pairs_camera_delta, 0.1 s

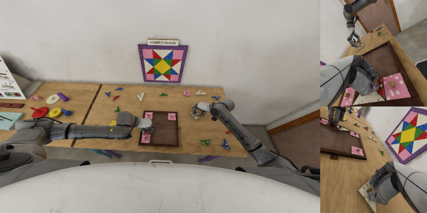R 284 59 820, 0 54 84, -74 -57 37, 19, tips 16 33 134, 26 69 135, 7 67 135, -11 43 71. L -82 170 750, 1 55 84, -97 22 -14, 4, tips 17 -40 134, 26 -62 136, 7 -57 135, -11 -45 64. Base. Head 2 57. Camera 1557, 0 -54 -84

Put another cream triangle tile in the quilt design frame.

R: position x=+0 y=+6 z=+7 rotation rx=+0.1 ry=+0.0 rz=+0.0 grip=-7 thumb thumb_x=+1 thumb_y=+2 thumb_z=+0 index index_x=+0 index_y=-4 index_z=+0 middle middle_x=+0 middle_y=-5 middle_z=+0 ring ring_x=+0 ring_y=+0 ring_z=+0 | L: position x=-5 y=+2 z=+2 grip=-4 thumb thumb_x=-1 thumb_y=-3 thumb_z=-1 index index_x=-1 index_y=+2 index_z=-1 middle middle_x=+0 middle_y=+1 middle_z=-1 ring ring_x=+0 ring_y=+0 ring_z=+0 | base forward=+0 left=+0 turn_left=+0.0 | head pan=-0.1 tilt=+0.0
